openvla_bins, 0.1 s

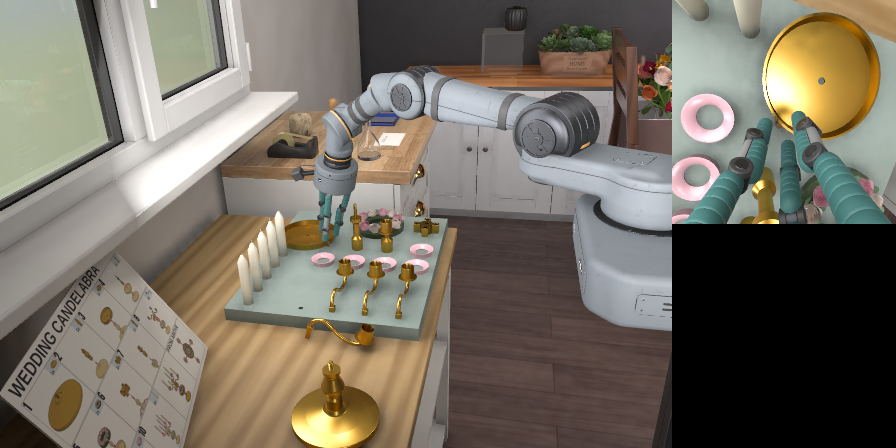R -20 18 1530, -11 80 58, -68 -49 54, 26. Camera 746, -7 -90 -43

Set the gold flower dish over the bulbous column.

128 132 131 128 128 128 52
